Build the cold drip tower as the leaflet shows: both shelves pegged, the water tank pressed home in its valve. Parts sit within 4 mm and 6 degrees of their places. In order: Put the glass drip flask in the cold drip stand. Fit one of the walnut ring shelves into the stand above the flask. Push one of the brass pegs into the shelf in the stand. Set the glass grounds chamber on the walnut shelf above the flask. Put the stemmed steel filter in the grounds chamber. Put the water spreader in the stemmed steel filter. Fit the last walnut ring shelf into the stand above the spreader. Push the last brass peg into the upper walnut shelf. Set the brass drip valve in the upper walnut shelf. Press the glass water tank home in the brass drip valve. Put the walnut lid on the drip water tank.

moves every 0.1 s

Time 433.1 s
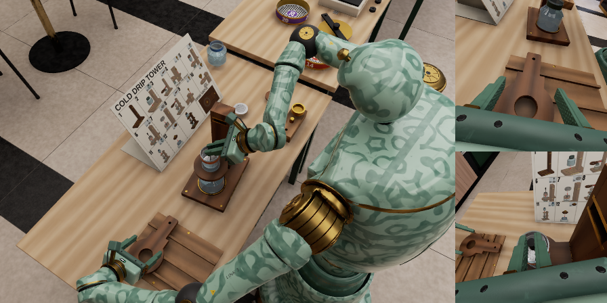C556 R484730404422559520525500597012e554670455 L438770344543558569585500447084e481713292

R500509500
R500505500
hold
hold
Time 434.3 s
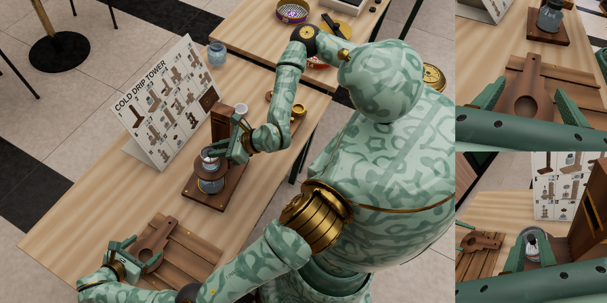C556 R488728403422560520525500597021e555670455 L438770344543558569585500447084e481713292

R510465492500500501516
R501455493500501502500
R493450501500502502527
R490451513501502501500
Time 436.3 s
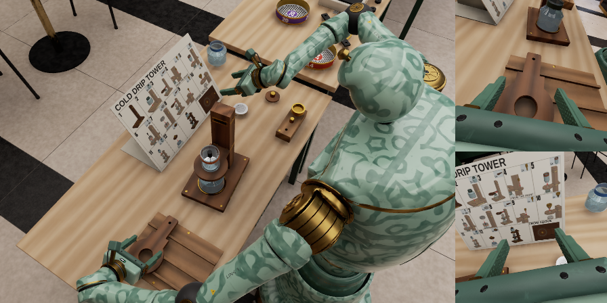C556 R501734475428558538547500589078e599676487 L438770344543558569585500447084e481713292

R520547519
R520548516501501500500
R520548513501501500500e513524498
R520549512e512524497
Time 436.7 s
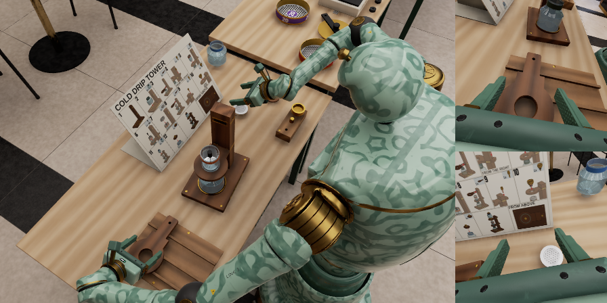C556 R509755482428557540548500588078e606688487 L438770344543558569585500447084e481713292

R519548509500500501500e511527495
R518545507e510525494
R515535505
R511524503
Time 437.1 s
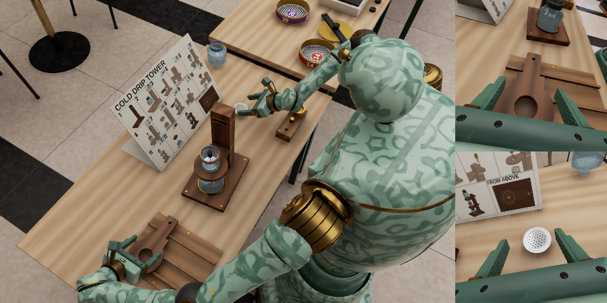C556 R516773485427556539548500588078e610698485 L438770344543558569585500447084e481713292

R507514501
hold
hold
hold
hold
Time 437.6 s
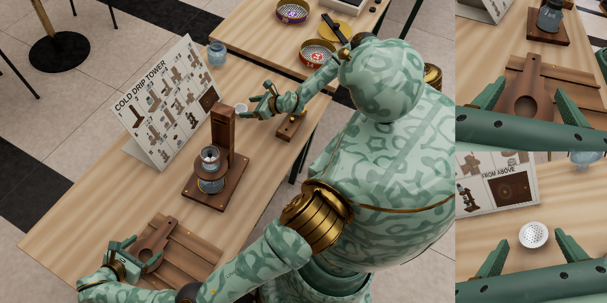C556 R517775485427556539548500588078e611700484 L438770344543558569585500447084e481713292

R496503504
R492507507
R489510507
R489510506
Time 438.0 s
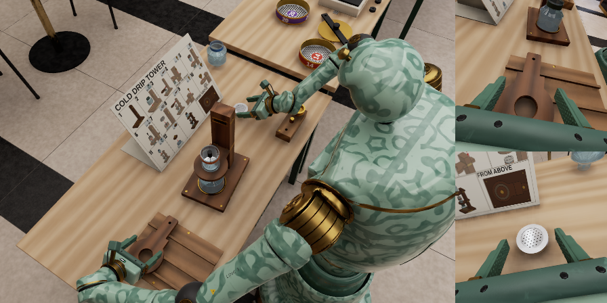C556 R514778487428556539548500588078e608702483 L438770344543558569585500447084e481713292

R491508505
R494505503
hold
R500500500
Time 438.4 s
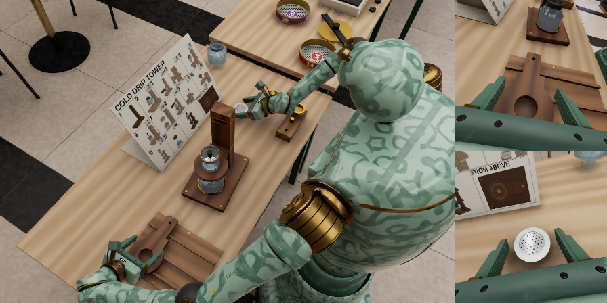C556 R511781489428556539548500588078e605704482 L438770344543558569585500447084e481713292

R500499500500500500465
hold
hold
R501500500
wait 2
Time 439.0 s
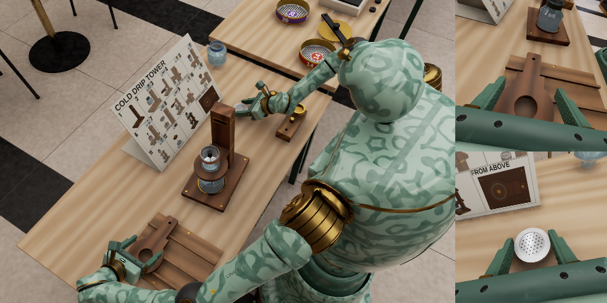C556 R511781489427556539548500588058e605703482 L438770344543558569585500447084e481713292

R500493500
R500484499
R495470497
R491458493500499501500
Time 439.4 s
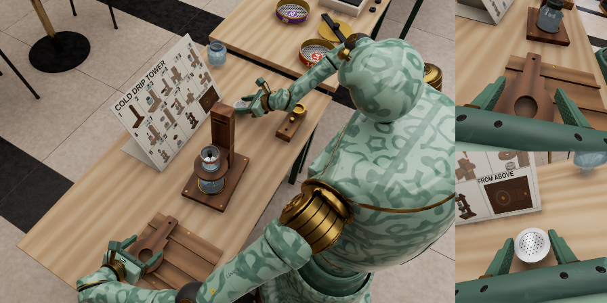C556 R511774488427557539548500588058e606700484 L438770344543558569585500447084e481713292

R487451490e495471509
R484450487500499500500
R483450485500498500500
R482450483500498500500
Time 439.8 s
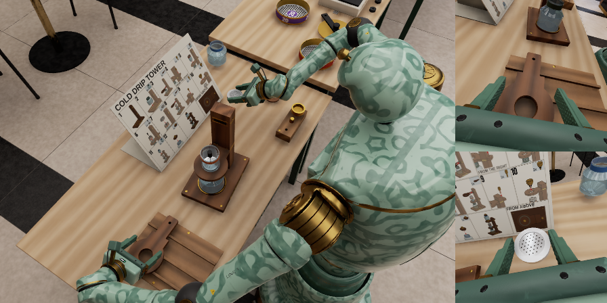C556 R504752483426556538546500589058e603687487 L438770344543558569585500447084e481713292

R482450482
R482451480501499500500
R482452478501498500500
R481453476e479470494
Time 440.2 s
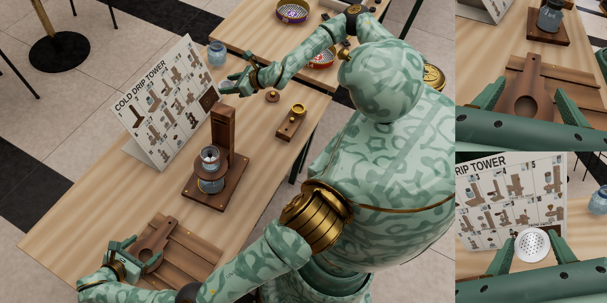C556 R496731475426556537544500590058e597676487 L438770344543558569585500447084e481713292

R480455473500499500500
R480457471500499500500
R481459468
R481463465500499500500
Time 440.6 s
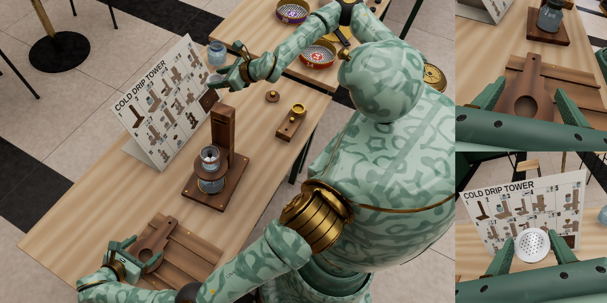C556 R487712462425556535543500590058e586664482 L438770344543558569585500447084e481713292

R481467460
R482472456
R483478453
R484483450
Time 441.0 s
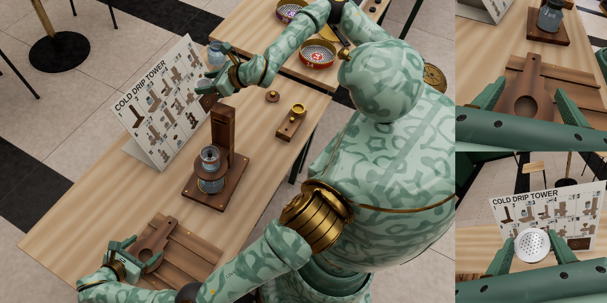C556 R479700443425556535542500591058e572655472 L438770344543558569585500447084e481713292

R487492448500499501500e468490466
R490500447
R495510448500499500500
R501520451500499500500
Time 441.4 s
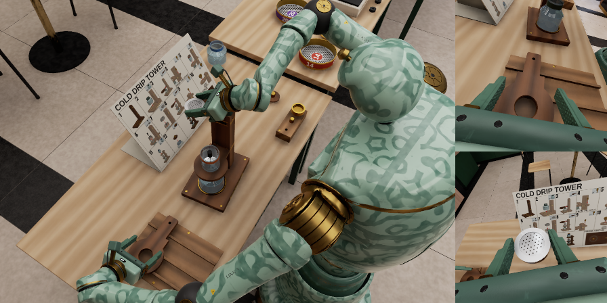C556 R474700421425556535541500591058e559653457 L438770344543558569585500447084e481713292

R508530458500498500500
R514537467499497500500
R518541478499497500500
R520540488500497500500
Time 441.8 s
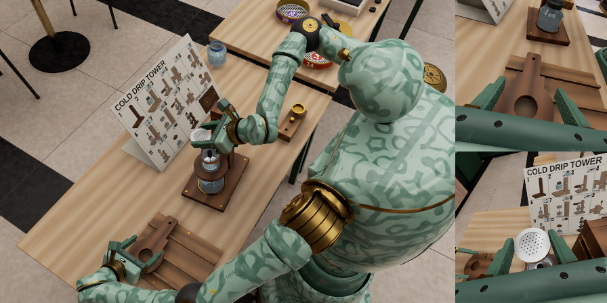C556 R479716406424556532538500592058e552661449 L438770344543558569585500447084e481713292

R517529495
R511518499500498500500
R506509500
hold
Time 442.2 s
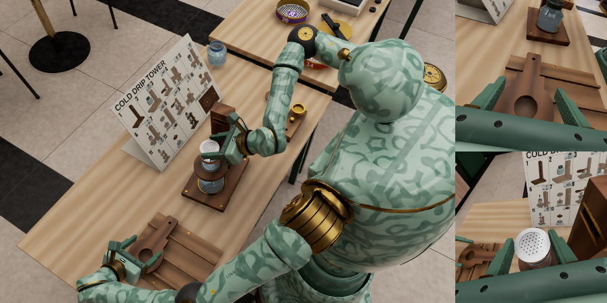C556 R484725404422556529536500593058e552666450 L438770344543558569585500447084e481713292

hold
hold
hold
R500502500 L504506507
R500505501 L509513513e506513505
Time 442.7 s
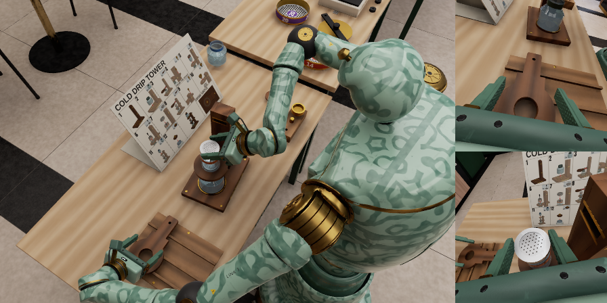C556 R484726404423556529536500593058e552666450 L439772346543558569585500447084e481714293

R500508501 L512517517
R500508500 L512517518
R501506500 L510514515
R501504500 L506509510
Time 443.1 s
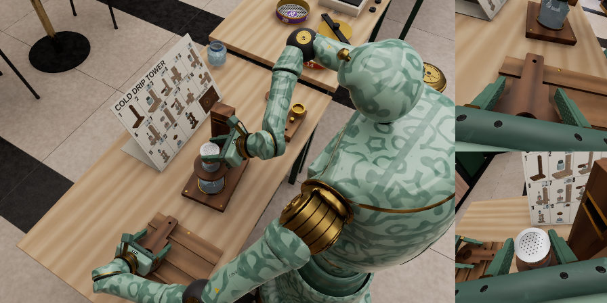C556 R484729405423556529536500593058e551669449 L444779352543558569585500447084e484720295

L503504505
R500501500
hold
L500499500500500500465
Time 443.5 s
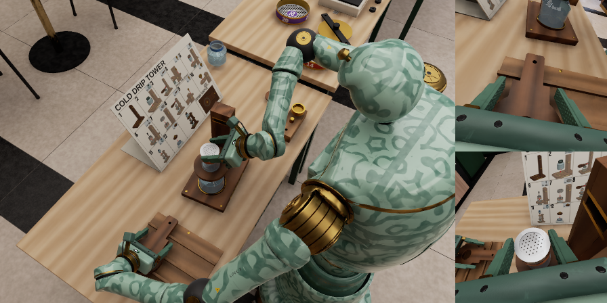C556 R484730405423556530536500593058e551669449 L444779353543558569585500447084e485720296

hold
R501500500
hold
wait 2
R500500500500501500513
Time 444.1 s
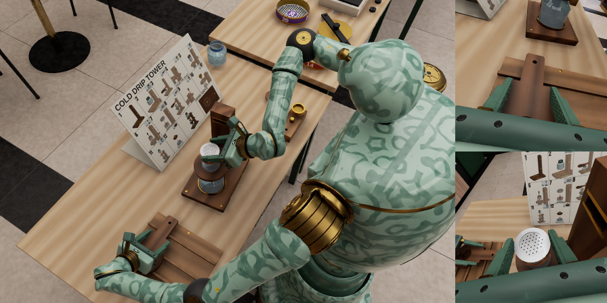C556 R484730405423556530536500593058e551669449 L444779353543558569585500447063e484720296

hold
R500500500500500500500
hold
R504498499 L501496500
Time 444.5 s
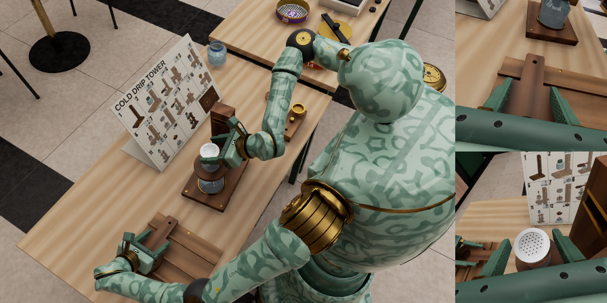C556 R484730405423556530536500593071e551669449 L444779353543558569585500447063e484720296

R509494497 L501490500
R517489496500499499500 L502478502
R525485497499497497500 L504466507
R533487506498494495484 L506457512
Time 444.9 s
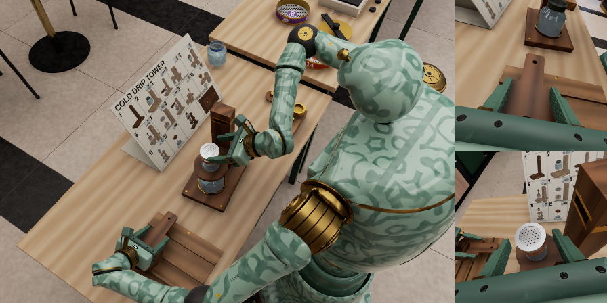C556 R490726403423558528534500594071e553666451 L445771355543558569585500447063e485718290

R539494518497490492500 L509453518e504494487
R540501528498487491484 L512452522
R538507535499486493500 L513453523
R535512538499487497486 L514453523500499500500
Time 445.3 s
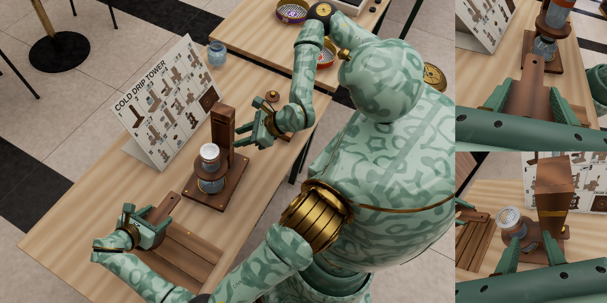C556 R507725414426567513517500599039e569661470 L449750364543558569585500447063e486715286

R531517539500489501500 L516454523
R529521538500492505500 L518455523501499499500e498500502
R528523538500496507500 L520456524501498499500e498503506
R529525536500500508500 L523460526501497500500
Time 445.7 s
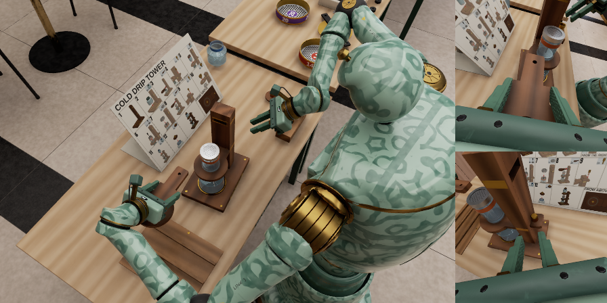C556 R520734431422562504505500600025e595670486 L457731374541558570586500450063e485714286

R531526533500503508500e562535514 L527464527501497500500
R534526531501505507500e567541506 L531470529500497499500
R537526530501508506500e567537499 L534477532500496500500
R539526528501510505500e561530492 L535485533500496500500
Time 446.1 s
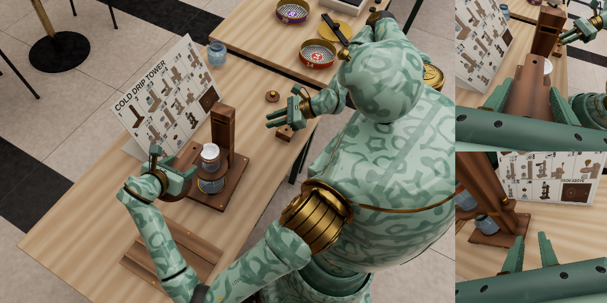C556 R535746445416554510512500599025e623686489 L470718388537558573589500454063e484718292

R541525527501511504500e555521488 L534491531501496500500
R542525526501513503500e546513488 L529496525501497499500
R544525524501514502500e536508488 L520498517
R543524521500514501500 L510500509500499500500
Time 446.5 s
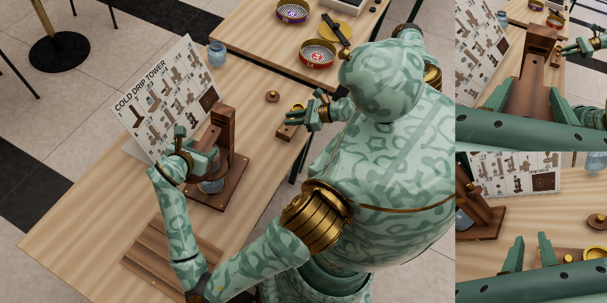C556 R554757456418550526530500595025e644693484 L482715399534557575591500458063e485722300

R541522519500514501500
R534518515500511500500 L501500500
R524512511500508499500e515503493
R513506506500505499500
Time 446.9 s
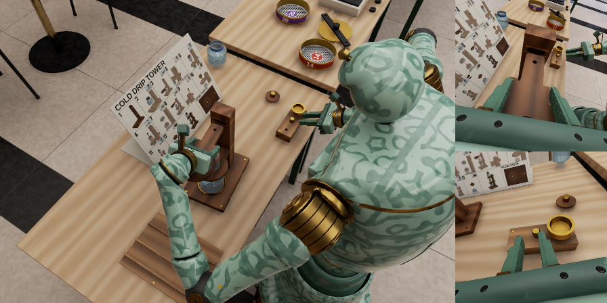C556 R569765462423550540546500589025e653694480 L483716400534557575591500459063e485723300

R505502502500502500500
hold
hold
hold
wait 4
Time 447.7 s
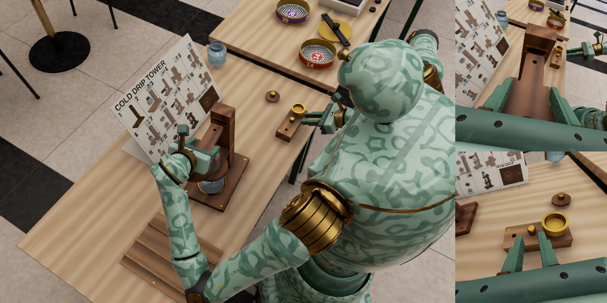C556 R570766463424550541547500588025e654694480 L483716399534557575591500459063e485723300

L502498503
L504496507
L504497508
L504499507
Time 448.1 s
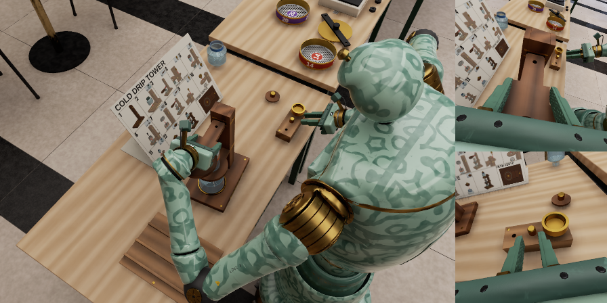C556 R570766463424550541547500588025e653694480 L484715402534557575591500459063e484723303

L503499506
L503499505
hold
hold
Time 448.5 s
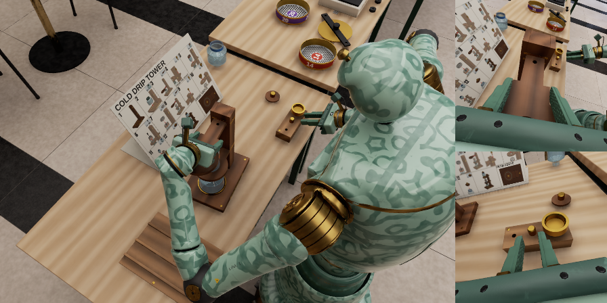C556 R570766463424550541547500588025e653694480 L485715404533557575591500459063e484723305

hold
R493505503 L503500506
R486510506 L506500513
R483513509 L508499519
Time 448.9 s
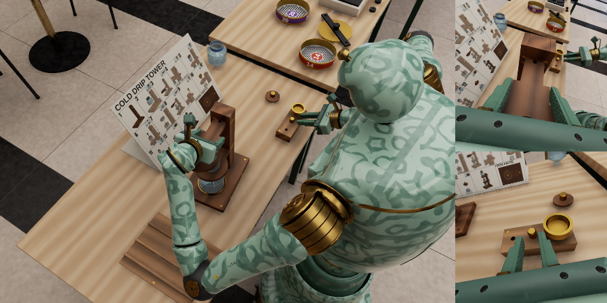C556 R566769465424550541547500588025e651696480 L487715408534557575591500459063e483724307

R483514509 L510499522e500504523
R486511507 L511499523e501505524
R491507505 L510499521501500500500
R496503502 L507499515
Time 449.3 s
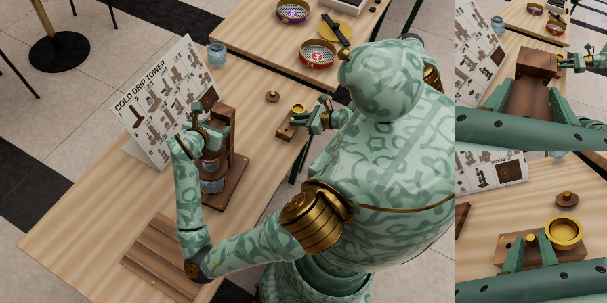C556 R561773468424550541547500588025e645699481 L491715417534557575591500458063e483725317

L505499509
L503499504500500500500
hold
hold
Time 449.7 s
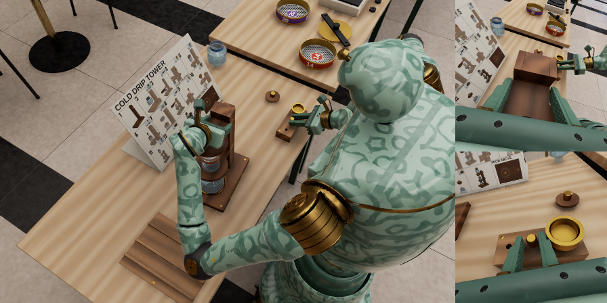C556 R560773468424550541547500588025e645700481 L492715419534557575591501458063e483725319

R500499500500500500482
hold
hold
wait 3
L500500500500500500514
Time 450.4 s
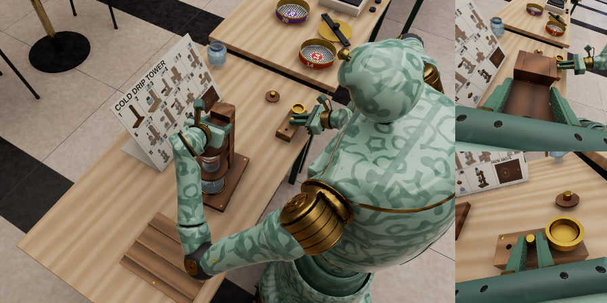C556 R560773468424550541547500588017e645700481 L492715419534557575591501458063e483725319

hold
hold
L501499500
R501496500 L500497498
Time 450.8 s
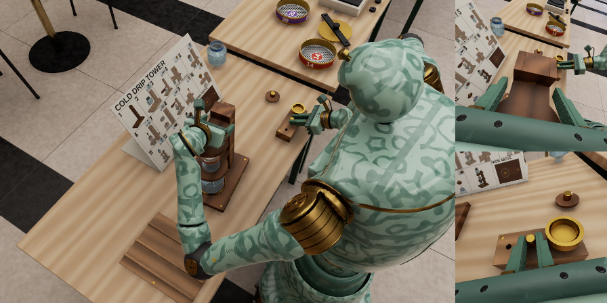C556 R560773468424550541547500588017e645700481 L492715419534557575591500458077e483725320

R501489500 L498495493
R499480499500499500500 L493490485
R496471499500496500500 L488485476
R491469498501492500500 L481485469500500500503
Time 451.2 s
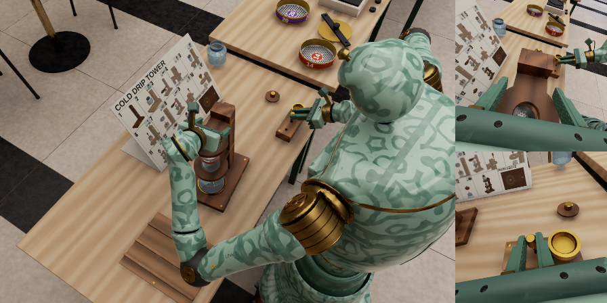C556 R559763468422550538544500590017e648695482 L488710411534557575591501459077e481723315

R486474497500486501500 L474489464e497489472
R482479496500482501500 L470492462e500490470
R480480495500481500500 L468495462501500499500e501490468
R480481494500481500500 L468498462e503489468
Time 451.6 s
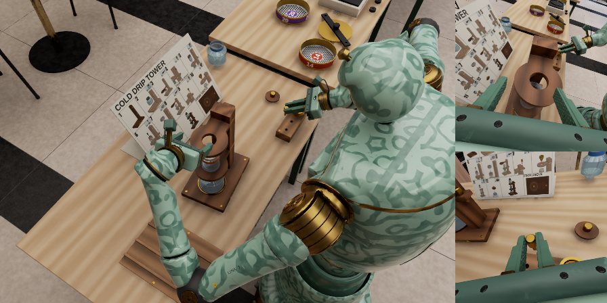C556 R551754466415550516519500598017e651686483 L475707395534556575591500459080e481718301

R479480493500481500500 L468500461e503488470
R479479494500481500500 L469501463e503486473
R478479493500481500500 L471502466e502486477
R478478492500481500500 L477502472499500500500e501488483
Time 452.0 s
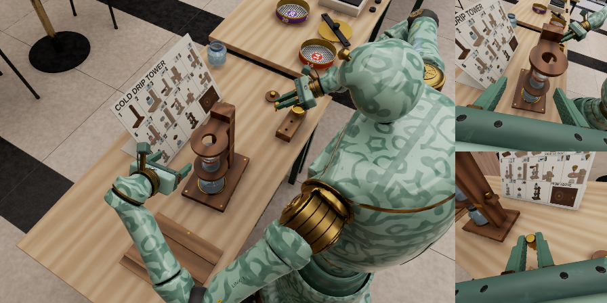C556 R542745463414550492490500600017e648680485 L462707380534556575591500459080e482713289

R478476491500481500500 L485502481
R478474491500481500500 L492501490499500501500
R478472491500481500500 L497500496
R477471490500481500500
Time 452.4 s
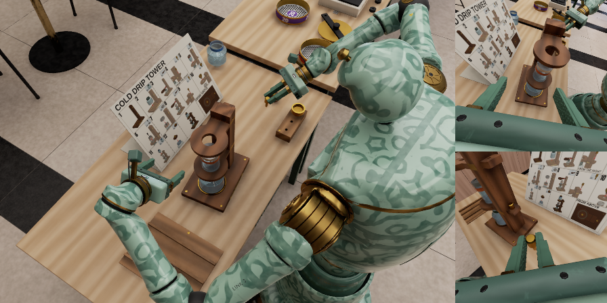C556 R532734459420550468462499593017e638670489 L458708376534557575591500459080e482710286

R476470489500481500500
R475470488499481500500
R475469487500481500500
R475468485500481500500
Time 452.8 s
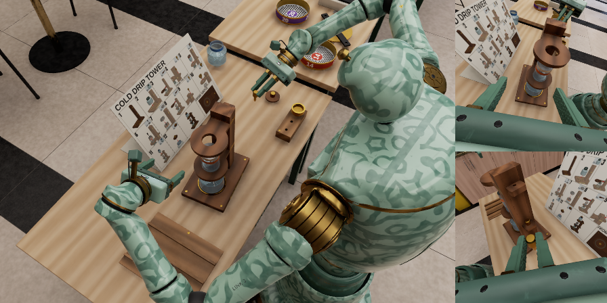C556 R520721454433551446437500578017e623661490 L458708376534557575591500459080e482710286

R475468483500481500500
R473469480500481501500
R472470477499481501500
R472473473499482500500
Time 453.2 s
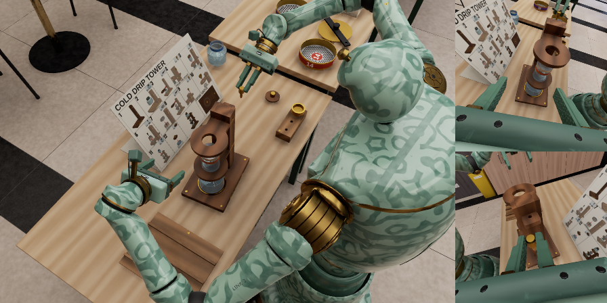C556 R508707445451550429418500557017e606655488 L458708376534557575591500459080e482710286

R473478469500484500500
R478484471500487500500
R486491479500492500500
R493497488500496501500 L501499500
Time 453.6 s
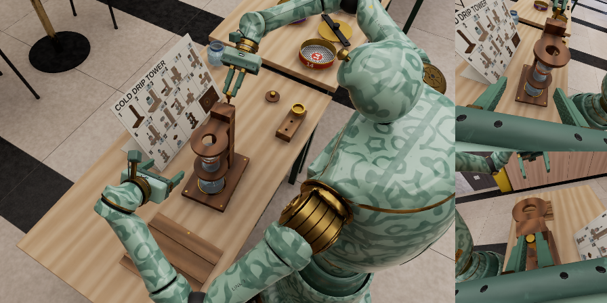C556 R500702435463551422409500543017e590654482 L458708376534557575591500459080e482710286

R498499495
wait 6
R501500500
hold
R501499500
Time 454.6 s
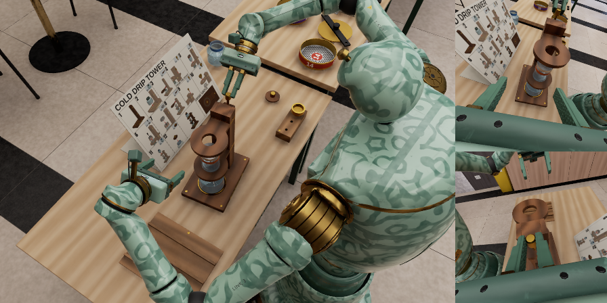C556 R499702434464550421409499541017e589654482 L458708376534557575591500459080e482710286

R501499500
R500501498
R498505494
R498508493
R499511496
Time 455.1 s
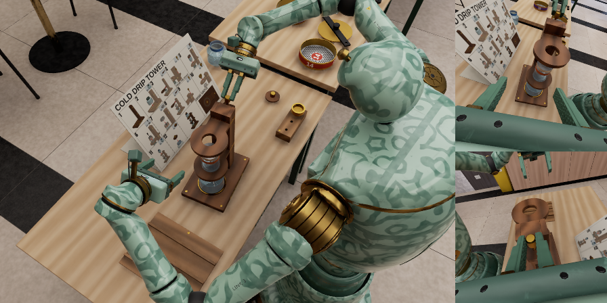C556 R499704432464550421409499541017e588655482 L458708376534557575591500459080e482710286

R501512499
R501514500
R501513500500500499500
R500510500
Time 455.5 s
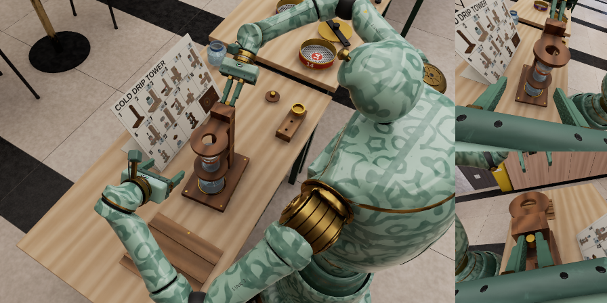C556 R499710432464550421409500541017e587659482 L458708376534557575591500459080e482710286

R500506500
hold
hold
R501499500500500500511
